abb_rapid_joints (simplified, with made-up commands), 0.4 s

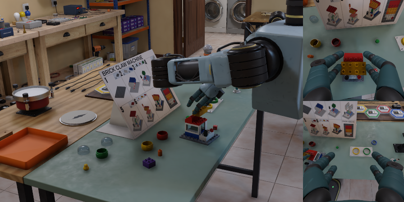R joints 69 111 -70 134 -91 41 -81, 441 -360 262, 66 21 -72, 31 -95 0, 84, tips 19 -51 131, 19 50 131, -19 50 131, -19 -50 131. L joints 78 4 -99 104 -139 96 18, 436 -64 134, 60 7 -80, 11 -99 0, 43, tips 19 30 131, 19 -30 131, -19 -37 132, -19 37 132. Torso joints 703. Base. Camera -382 1065 669, 64 -68 -35, -74 -67 -4
T_ROB_R: MoveAbsJ [69.1,111.1,-70.4,134.0,-91.3,41.1,-80.6], v10, fine, tool0;
T_ROB_R: g_MoveTo 84.4;
T_ROB_R: Set_thumb [18.5,-50.6,131.2];
T_ROB_R: Set_index [18.6,50.1,131.4];
T_ROB_R: Set_middle [-18.6,50.3,131.0];
T_ROB_R: Set_ring [-18.6,-50.5,130.9];
T_ROB_L: MoveAbsJ [77.8,3.5,-98.6,103.8,-139.4,96.0,18.0], v10, fine, tool0;
T_ROB_L: g_MoveTo 43.4;
T_ROB_L: Set_thumb [18.6,30.0,131.1];
T_ROB_L: Set_index [18.6,-29.7,131.2];
T_ROB_L: Set_middle [-18.6,-36.6,131.6];
T_ROB_L: Set_ring [-18.6,36.7,131.6];
Set_torso [703.0];
Set_base [0.0,0.0,0.0];

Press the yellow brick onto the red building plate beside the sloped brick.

T_ROB_R: MoveAbsJ [69.1,111.1,-70.5,134.0,-91.3,41.0,-80.7], v10, fine, tool0;
T_ROB_R: g_MoveTo 84.3;
T_ROB_R: Set_thumb [18.5,-50.2,130.8];
T_ROB_R: Set_index [18.6,51.0,131.2];
T_ROB_R: Set_middle [-18.6,50.0,131.1];
T_ROB_R: Set_ring [-18.6,-49.9,131.4];
T_ROB_L: MoveAbsJ [77.5,3.5,-98.9,103.7,-139.7,95.6,18.1], v10, fine, tool0;
T_ROB_L: g_MoveTo 44.1;
T_ROB_L: Set_thumb [18.6,30.5,130.8];
T_ROB_L: Set_index [18.6,-30.0,131.2];
T_ROB_L: Set_middle [-18.6,6.0,116.6];
T_ROB_L: Set_ring [-18.6,-6.5,116.5];
